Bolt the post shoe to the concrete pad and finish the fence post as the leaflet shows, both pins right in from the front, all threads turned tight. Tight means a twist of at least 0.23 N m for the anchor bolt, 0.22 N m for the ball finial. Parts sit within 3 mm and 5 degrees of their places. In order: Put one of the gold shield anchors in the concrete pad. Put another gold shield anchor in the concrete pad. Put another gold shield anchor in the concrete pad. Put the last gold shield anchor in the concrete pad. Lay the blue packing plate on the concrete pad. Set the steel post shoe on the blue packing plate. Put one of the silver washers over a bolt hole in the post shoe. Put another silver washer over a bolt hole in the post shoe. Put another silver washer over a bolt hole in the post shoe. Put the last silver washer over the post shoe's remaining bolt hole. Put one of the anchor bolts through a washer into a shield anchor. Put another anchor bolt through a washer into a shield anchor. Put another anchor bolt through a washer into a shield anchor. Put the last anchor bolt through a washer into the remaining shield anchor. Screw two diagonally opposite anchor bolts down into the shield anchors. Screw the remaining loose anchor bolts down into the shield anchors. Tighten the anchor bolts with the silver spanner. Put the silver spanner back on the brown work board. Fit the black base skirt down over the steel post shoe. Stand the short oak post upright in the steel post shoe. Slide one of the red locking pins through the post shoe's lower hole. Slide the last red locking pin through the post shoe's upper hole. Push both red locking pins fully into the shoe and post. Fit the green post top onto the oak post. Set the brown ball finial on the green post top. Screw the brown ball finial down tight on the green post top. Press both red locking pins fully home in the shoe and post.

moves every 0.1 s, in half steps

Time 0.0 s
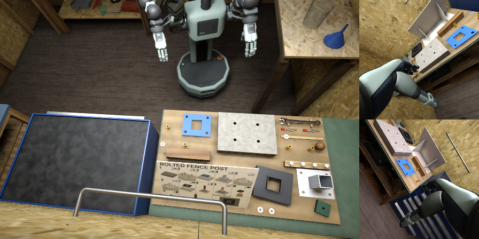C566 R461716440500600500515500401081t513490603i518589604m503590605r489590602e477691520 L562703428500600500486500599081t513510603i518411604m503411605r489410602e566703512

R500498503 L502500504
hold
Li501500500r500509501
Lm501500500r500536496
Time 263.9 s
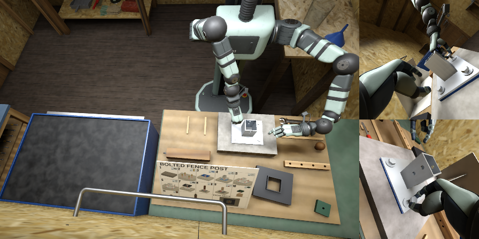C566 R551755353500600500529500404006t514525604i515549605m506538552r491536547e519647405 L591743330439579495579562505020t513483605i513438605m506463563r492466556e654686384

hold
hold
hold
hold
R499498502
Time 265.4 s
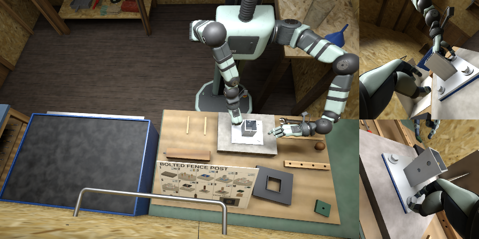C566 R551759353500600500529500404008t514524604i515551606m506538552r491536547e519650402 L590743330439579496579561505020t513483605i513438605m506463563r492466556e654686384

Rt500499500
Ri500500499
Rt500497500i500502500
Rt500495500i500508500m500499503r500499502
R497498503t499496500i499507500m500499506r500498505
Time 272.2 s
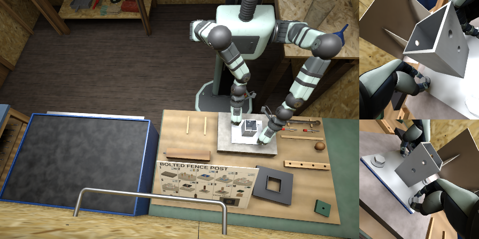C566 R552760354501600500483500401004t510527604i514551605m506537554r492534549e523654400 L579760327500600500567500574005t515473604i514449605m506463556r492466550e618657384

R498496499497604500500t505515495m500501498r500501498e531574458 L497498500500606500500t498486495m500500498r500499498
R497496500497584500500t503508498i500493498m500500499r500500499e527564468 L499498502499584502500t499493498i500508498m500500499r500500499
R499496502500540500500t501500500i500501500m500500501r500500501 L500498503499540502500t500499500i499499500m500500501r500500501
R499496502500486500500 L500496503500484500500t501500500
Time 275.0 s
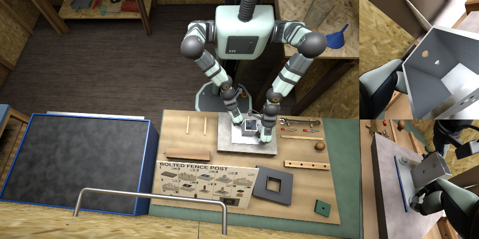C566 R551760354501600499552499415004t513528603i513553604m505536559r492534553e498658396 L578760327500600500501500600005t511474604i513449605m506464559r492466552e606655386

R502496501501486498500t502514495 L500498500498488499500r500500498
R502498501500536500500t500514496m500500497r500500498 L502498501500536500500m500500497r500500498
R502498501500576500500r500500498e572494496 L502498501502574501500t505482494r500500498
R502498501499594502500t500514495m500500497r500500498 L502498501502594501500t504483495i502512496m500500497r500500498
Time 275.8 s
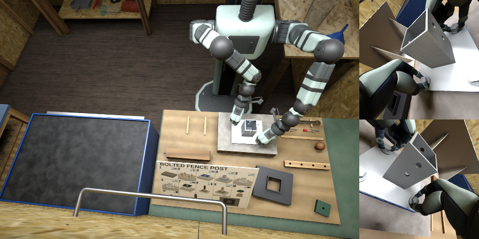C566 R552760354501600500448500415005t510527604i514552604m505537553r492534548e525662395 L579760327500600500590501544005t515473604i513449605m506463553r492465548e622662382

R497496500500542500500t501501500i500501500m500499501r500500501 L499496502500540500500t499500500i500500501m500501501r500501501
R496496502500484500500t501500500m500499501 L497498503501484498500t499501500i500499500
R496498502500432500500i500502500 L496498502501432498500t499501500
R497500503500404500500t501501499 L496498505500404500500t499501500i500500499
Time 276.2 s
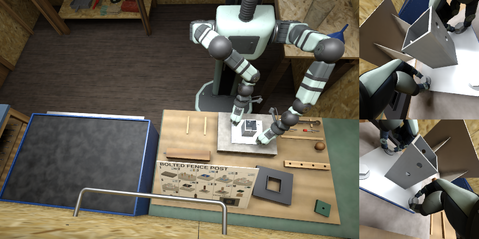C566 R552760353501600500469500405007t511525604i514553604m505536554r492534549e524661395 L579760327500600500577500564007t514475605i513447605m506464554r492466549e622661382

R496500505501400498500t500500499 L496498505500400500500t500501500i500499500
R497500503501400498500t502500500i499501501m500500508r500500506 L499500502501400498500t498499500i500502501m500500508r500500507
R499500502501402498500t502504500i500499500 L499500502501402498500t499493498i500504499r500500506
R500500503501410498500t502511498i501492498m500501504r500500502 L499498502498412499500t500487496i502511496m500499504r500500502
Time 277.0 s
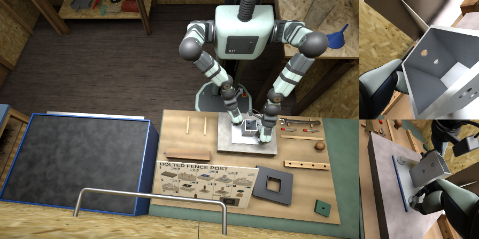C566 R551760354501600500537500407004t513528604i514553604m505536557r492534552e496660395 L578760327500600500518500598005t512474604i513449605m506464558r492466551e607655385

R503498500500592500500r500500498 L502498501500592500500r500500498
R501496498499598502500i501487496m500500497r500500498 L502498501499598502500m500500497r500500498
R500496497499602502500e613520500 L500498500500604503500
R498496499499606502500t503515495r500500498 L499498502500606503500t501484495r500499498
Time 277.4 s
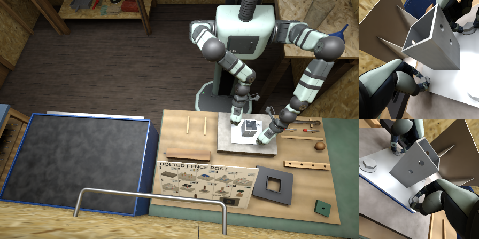C566 R552760354501600500474501403004t512527604i514552604m505536554r492534550e518662393 L579760327500600500574500567004t514473604i513449605m506464555r492466549e621659383

R497496500497586500500 L499496502499584502500m500499499
R497496500497544500500t503516494m500501499r500501498 L499496502500542500500
hold
Lm500499499r500499499
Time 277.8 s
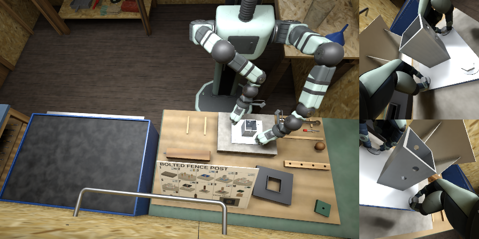C566 R552760354501600500439501421005t512527604i513552605m505537553r492535547e528666394 L579760327499600500594501534005t515473604i513448605m506463554r492465548e623664380

L499498502500500500500
Rm500501499r499501500
hold
Rt502508498i501494498 Lt499492498i501507498
Rt500499500i500499500m500499501r501499500 L497498503t500501500i500501500
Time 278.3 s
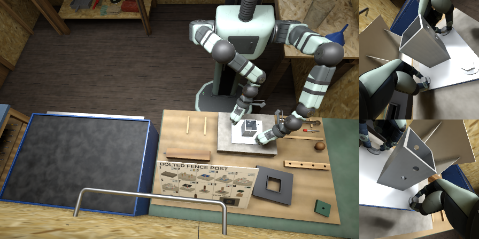C566 R552760354501600500439500421006t512527604i514552605m505538552r491536547e528666394 L579760327499600500594501534006t515473604i513448605m506462553r492464547e623664380

R499496502i500501500 Li500499500
hold
R497498503500474500500t500500499i500501500 L499498504500474500500t500500499i500499500
R497500503502430501500i500501500 L499498504501430498500t500501500i500499500
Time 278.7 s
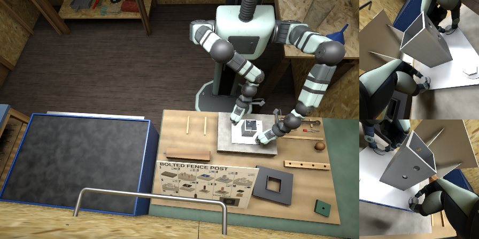C566 R552760354501600500452500412008t512525604i513554605m506537553r492535547e526665394 L579760327499600500587501549008t515475604i513446605m506462553r492464547e623663381

R496500505503404500500i500501500 L497498503501404498500i500498500
R495500506501400498500 L496498505500400497500
R499500504500402497500t501501501i499499501m500500509r500499508e392488499 L497498503500404497500t498498500i500502500m499501510r500502508
R502500504500404497500t501503501i499502500 L500500500498406499500t498496500i500503500
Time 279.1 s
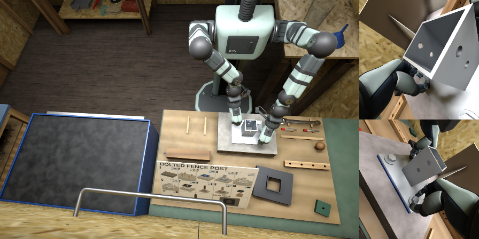C566 R552760354500600500525500403008t512525604i513555606m506536558r492534551e506659394 L579760327500600501531499595008t514475604i513445605m505464558r492466551e614656385

R502500504500412497500e407510504 L500498500498412499500t498496500i500504500
R500500503500444497500i500499500 L499498502500444500500t499501500i500504500m500500502
R500498500500484500500t501505499i501492499 L499498502500484500500t500499500r500500501
R504500501502532501500t501511496i502485496m500500497r500500498e518508492 L503500503500534500500t501492498i501505498m500500499
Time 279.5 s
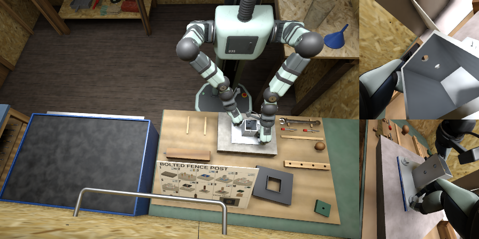C566 R551760354501600500551499414005t513528604i513554605m506537562r492534555e494660395 L578760327500600500503500600007t512475605i513448606m505464562r492466555e604655386

R506498502500572500500t502515494i503482494e556506487 L505500504500572500500t502486496i502511496m500500497r500500498
R503498503500590500500t502515494r500500497 L505500504500590500500t501482494i503516494
R502498501499596502500m500500497 L503498503499596502500m500500497r500500497
R500496500499598502500r500500498 L502498501499598502500m500500497
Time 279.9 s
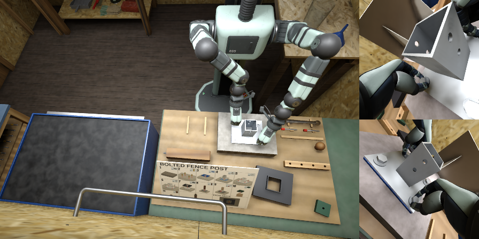C566 R552760354501600500487500401004t512528604i513552605m506537558r492534552e511661393 L578760328500600500564500577004t514473604i514448605m505463559r492466553e618657384

R500496500499604502500t503516495m500500497r500500498 L500498500499604502500r500500498
R500496500497592500500t502510497i501491497m500500499r500500499 L500498500499594502500t500490497i501510497m500500499
R500496500497552500500t500502500i500499500m500500501r500500501 L500498500500552500500t500498500i500501500m500500501r500500501
R499496502500498500500t501500500i500501500e495504496 L500498500500498500500t500501500i500499500m500500502
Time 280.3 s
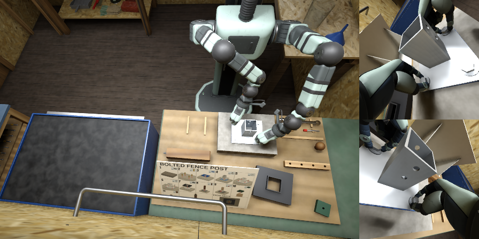C566 R552760354501600500441500419006t510526604i513553605m506537557r492534551e528665394 L579760327500600500593500537006t515474605i514447605m505463558r492466552e622663381

R497496503500444500500t501500500i500501500e451484495 L499498502500444500500
R497500503500410500500t501500500i500501500m500500501 L499498502501408498500i500499500
R496500505500402500500t501500499i500501500 L497498503501402498500t499501500
R496500505501404498500t501503499i500498499m499500504r500500504 L497498503498406499500t499497499i499502499m500500503r500500503e451480508
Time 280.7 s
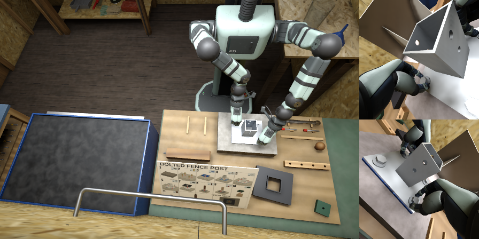C566 R552760354500600500503500400008t512526604i513556605m506537558r492534552e513661393 L579760328500600501551500586009t513475605i514445606m505463559r492466553e618657384

R499500504501406498500t501510498i501490498m500500503r500500502e398492505 L499500502498406499500t500490497i500509497m500500502r500500501
R500500503501408498500t501515496i502484495m500500499r499501499e419492512 L499500502500406500500t502483495i502515495m500500498r500499498
R502498501500432497500t501517494i502483494r500500497 L499496502500434500500t502482494i502516495r500500498
R500498500500472497500m500500497 Lt503483494i502514495r500500498
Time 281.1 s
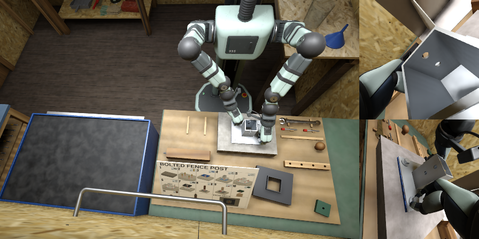C566 R552760354501600499555499417004t513528604i513553605m506537559r492534552e495659395 L579760328500600500498500600004t511473604i513448605m505463558r492466552e605656385

R502498501500524500500m500500497r500500498 L500498500500524500500m500500497r500500498
R502498501502566501500r500500498e556500493 L502498501500566500500r500500498
R500498500499590502500t500515495i503484494m500500497r500500498e583506490 L502498501499590502500t505483494m500500497r500500498
R498498499499598502500 L499498502499598502500
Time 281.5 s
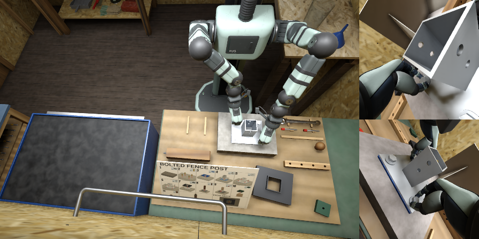C566 R552760354501600500508500400004t513528604i513553605m506537555r492534550e505659394 L579760327500600500547500588004t513473604i513448605m505463555r492466550e615656385

R498498499499600502500m500500498r500501498 L499498502500600500500t503483494m500500498r500499498
R496496499497606500500 L496498502500606500500
R497496500497596500500t500511497i501490497r500500499 L497496503499596502500t501489497i502510497r500500499
R496496502499554502500t500503499i500498499r500499501 L497496503499554502500t500497499i500502499m500500501r500501501
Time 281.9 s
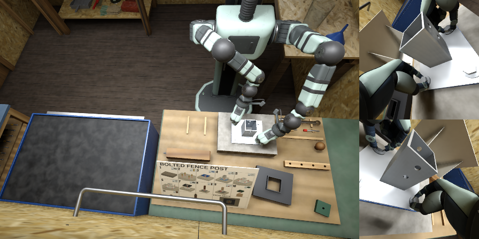C566 R552760354501600500441500419005t511527604i513552605m506537554r492535548e527664394 L579760327500600500593501537005t514473604i513448605m506463554r492465548e623663381

R496496502500500500500t501500500i500501500m500500501 L497498503500500500500t500501500i500499500
R495498503500446500500t502500500i500501500 L496498505500446500500
R495498503500410500500t501500500i500501500 L496498505501410498500t499501500
R496500505501398498500i500502500e393480492 L497498503501398498500t500501500i500499500
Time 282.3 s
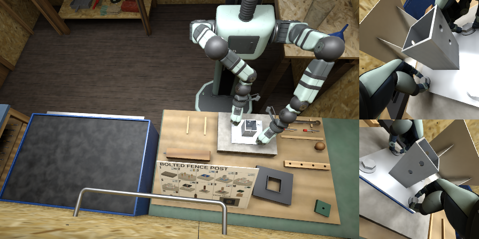C566 R552760354500600500482500402008t513525605i513554605m506537555r492534549e520661394 L579760328500600501568500574008t514475604i513446605m506463555r492466549e621659383

R499502504501398498500t500501500i499500501m500500508r500500506 L499498502498400499500t499497500i500501500m500500507r500500506
R500502503500404497500t500504499i500498500e389498500 L500500500498404499500t500490498i501508498m500500506r500500505
R502500504500406497500t501511497i501490497m500500504r500500503 L500500500500406500500t501484495i502514495m500500502r500499501
R502498504500430497500t501517494i502485494m500500497r500501498 L500498500498432499500t502483494i503516495m500500497r500500498
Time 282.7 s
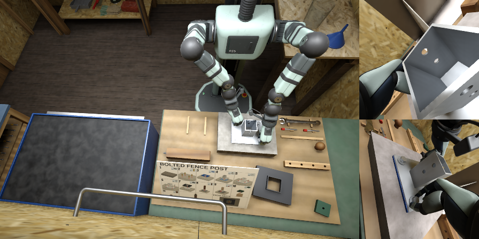C566 R552760354500600500549500413005t513527604i513553605m506537561r492534554e497660395 L579760328499600500504500600005t512473604i513448604m506463560r492466553e607655385

Rt501517494i502485494m500500497r500500497 L499498502t502483494
R502498501500518500500m500500497e507504495 L502498501500518500500i502514495m500500497r500500498
R503498503500562500500m500500497r500500498e546504490 L502498501502562501500t504483494m500500497r500500498
R502498501499586502500r500500498 L502498501500588500500t505483494r500500498
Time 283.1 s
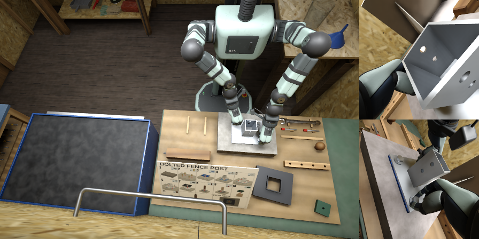C566 R552760354501600500527500404004t513528604i513553604m506537557r492534551e498661394 L579760327500600501528499596004t512473604i514448605m506463555r492466550e609655385

R500496500499594502500m500500497r500500498 L502498501500596500500
R498496499499596502500e606516499 L500498503500596503500m500499498r500499498
R498496499497600500500i503485495m500500498r500501498 L499498502500600503500
R497496500497598500500t501512496i502489497 L497498503499598502500t501488496i502511496r500500499
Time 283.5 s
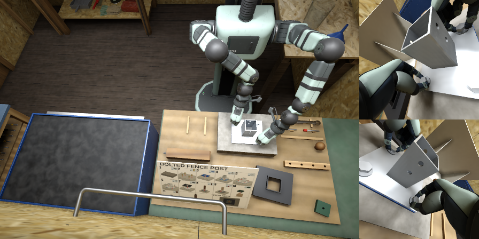C566 R552760354501600500456500410004t513528604i513553605m506537554r492534548e521663393 L579760327499600500586500551005t514473604i513448605m506462553r492465548e622660382

R497496500497564500500t500504499i500496499m500500501r500500501 L497498503499562502500t500496499i500504499m500501501r500501501
R497496500500514500500t501500500i499501500 L497498503500514500500t500501500i500499500
R496496502500458500500t501500500 L497498503501458498500
R495498503500414500500t501500500i500501500 L497498503501414498500t500501500
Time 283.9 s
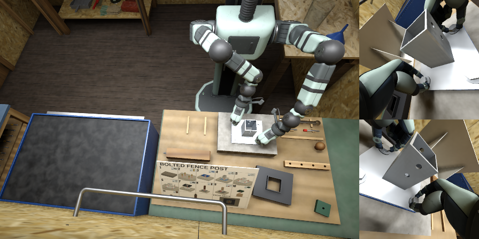C566 R552760354500600500460500408007t513526605i513554605m506537555r492534550e524664394 L579760327499600501583500556007t514474604i513446605m506463554r492466549e622662382

R496500505501402498500t500500499i500501500 L497498503500400497500i500499500e473468516
R497500503501404498500t500501500i500501501m500500505r500499503 L497498503500402497500t498500500i499498500m500500505r500500504
R500500503501404498500t500503500i500499500m499500507r500500506 L499498502498404499500t499498500i499500500m499500508r500500506
R500500503501404498500t500509498i501492498m499500504r500500504e407492510 L500500500498406499500t500492498i501507498m500500506r500500504
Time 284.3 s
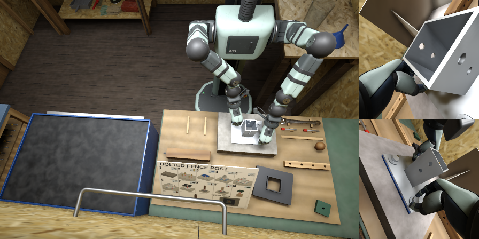C566 R552760354500600500531500405007t513526605i513555605m505536560r492534554e503660394 L579760328500600501523500597008t513475605i513445605m505464560r492466554e613656385

R499498502500422497500t501515495i502486495m500500499r500501499 L499498502498426499500t501485495i502514496m500499500r500499499
R499498502500460497500t501517494i503485495 L499498502498462499500t501483494i502515495m500500497r500500498
R502498501500508497500m500500497 L500498500500508500500r500500498
R502498501500554500500m500500497r500500498e545498494 L502498501500554500500m500500497r500500498
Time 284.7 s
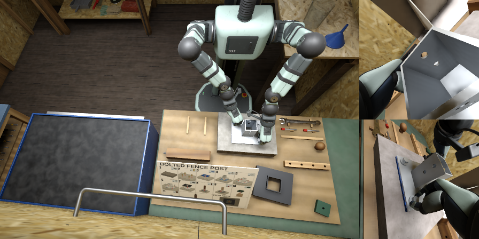C566 R551760354501600500551499414004t514529604i514553605m506536558r492534552e495659395 L578760328500600500503500600004t512473604i513448604m505464558r492466552e606656385

R503498500499582502500r500500498e577504490 L503498503500584500500t503484495r500500498
R503498500499594502500m500500497r500500498 L502498501500596503500m500500497r500500498
R500496500500600500500 L500498500500600503500
R498496499499604502500i501486495m500500498r500500498 L500498500499604502500m500500498r500500498
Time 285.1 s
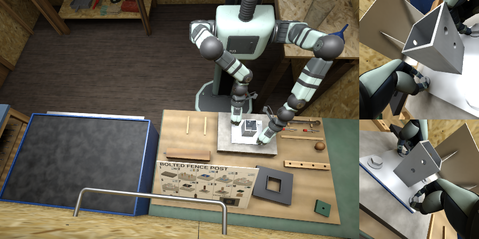C566 R552760354501600501475501403004t513528604i515553605m505537554r492534550e516660394 L579760328500600501573500568004t513472604i513448604m506464555r492466550e620658384

R497496497497602500500 L499498502499602502500
R497496500497568500500 L499498502500566500500
R497496500500526500500t503517494m500501499r500501499 L499498502500524500500m500499499r500499499
R496496502500506500500
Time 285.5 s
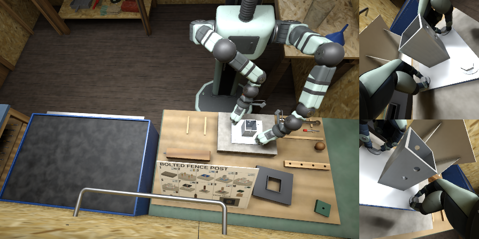C566 R552760354501600500439501421004t513528604i514553605m505537553r492535548e529665394 L579760327499600500594501534004t515472604i513448605m506463554r492465548e623664380

R496496502
Rt502513496i501489497 Lt500488496i502511496r500499499
Rt500505499i500496499 Lt500495499i501504499r500500499
R497496500500494500500t499500500i500501500 L497498503500494500500t500501500i500499500r500501500
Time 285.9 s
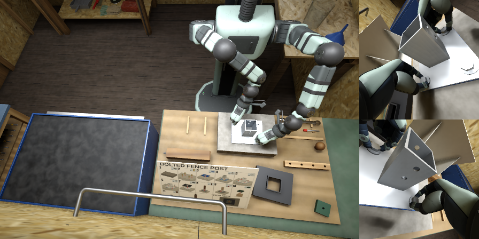C566 R552760354501600500439500420006t513527605i514553605m506538553r492535548e529665394 L579760327499600500594501535006t514473604i513447605m506462553r492465547e624664380

R497498500500456500500t499500500e463488494 L496498502501458498500r500501501
R497500503500416500500t500500499 L496498502501416498500t500501500
R495500506501402498500t500500499i500501500 L496498505500400497500i500499500
R496500507501400498500t500502500i499502501m500499505r500499504 L497498503500402497500t499500500m500501505r500501504
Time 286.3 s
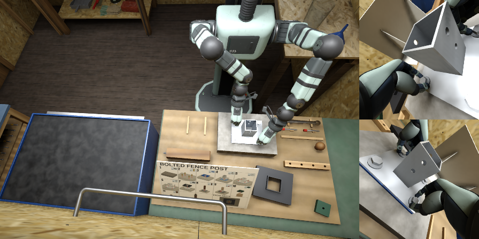C566 R552760354500600500495500400009t513525604i514555605m506537553r492535548e516660394 L579760328500600501557499582009t514475605i513445605m506463554r492466548e620658384

R499500504501402498500t500506499i500497499m500499509r500498508 L499498502498404499500t499494499i500503500m500501509r500501507
R502500504501406498500t501512497i501489497m500500506r500499505e391506501 L500500500498406499500t500487496i501510497m500501505r500500504
R502500504500422497500t501517494i502484495m500501500r500501499 L500498500498424499500t501482494i502516495m500499499r500499499
R502498501500458497500t501516494m500500497r500500498 L499498502498460499500m500500497
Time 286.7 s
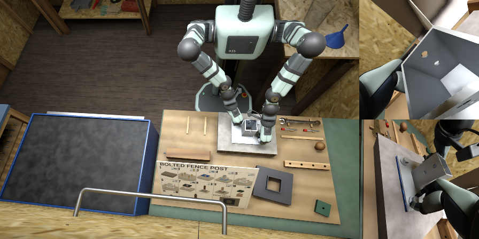C566 R551760354501600499554499416004t514529604i513553605m506537559r492534552e495660395 L578760328500600500500500600004t511473604i513448604m506463558r492466552e605655385

R503498503501502498500t500516494r500500498 L500498500500502500500t503483494m500500497
R503500503500550500500m500500497r500500498e535506490 L502498501500550500500t505483494m500500497r500500498
R502498501500582500500i502485495 L502498501500582500500r500500498
R501498498500592500500m500500497r500500498 L502498501502592501500t504486495i502510496m500500498r500500498
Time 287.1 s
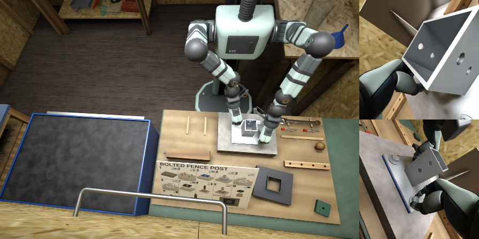C566 R552760354501600500515500401004t512529604i513553605m506537555r492534550e501661393 L579760328500600501540499592004t513473604i513448605m506463555r492466549e612655385

R501498498499596502500 L500498500500596503500t502487496i501509497m500500498r500499498
R498496499499600502500t502516494m500501498r500501498e603524500 L499498502499600502500t502486495i502512496m500499498
R496496499497604500500t502515495i502488496m500501499 L497496500499604502500t501486495i502512496
R497496500497576500500t501507498i501494498r500500499 L497498500499576502500t500494498i501505498m500500501
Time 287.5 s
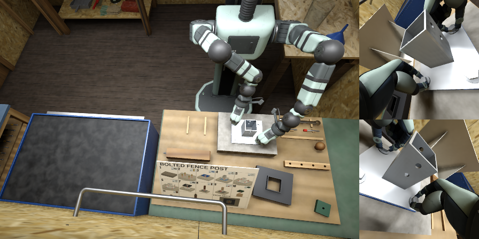C566 R552760354501600500452500412005t512528604i513552605m506538553r492535548e524665393 L579760327500600500588500548005t514472604i513448604m506462553r492465548e622662381

Rt500501500i500501500m500499501r500499501 Lt499500500i500499500r500501501
R496498502501474498500t500500499 L496496505500472500500t499501500
R495498503501424498500t501500500i500501500 L496498505501422498500i500499500e494472516
R496500505500404500500t501500500i500501500 L497498503501402498500t500501500i500499500
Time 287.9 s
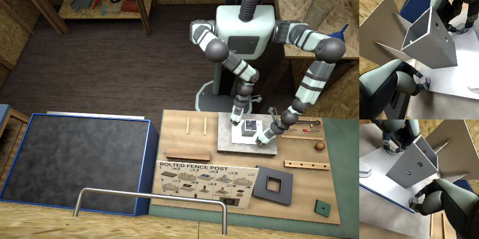C566 R552760354501600500464500407007t512526604i513554605m506537554r492534549e521663393 L579760327499600500581500559007t514474604i513446605m506463554r492466549e622660382

R498500506500402500500t500499500i500502500 L497498503500402497500i500499500
R499502504501402498500i500498500m499500508r500500507 L499500502500404497500t499500500i500501501m499500508r500501507
R500502503501402498500t501506499i501495499r500500506e401492507 L499500502498404499500i500502501
R500498503501414498500t501513496i501489497m500500503r500500502 L499498502498414499500t500494499i501503500r500500505
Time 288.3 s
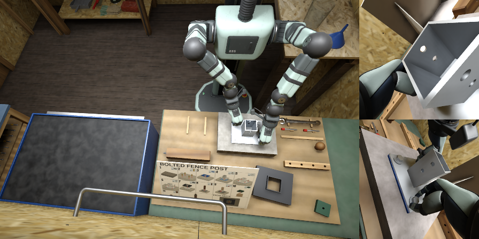C566 R552760354500600500542500409006t513527604i513554605m505536561r492534554e500660394 L578760327499600500513500599008t513476605i513446606m505463561r492467555e610656385

R502496504500448497500t502518494i503484495m500500498r500500498e456502505 L500498503498450499500t501488497i501508497m500500499r500499499
R502498501500492497500 L502498501500492500500t502483494i502514494r500500497
R503498503500540500500t500512496i502487496m500500497r500500498e531500495 L503498500500540500500i502513495m500500497
R503498503502576501500t499505499i500495499r500500498e562506490 L504498501500578500500t501483494i502513495m500500497r500500498
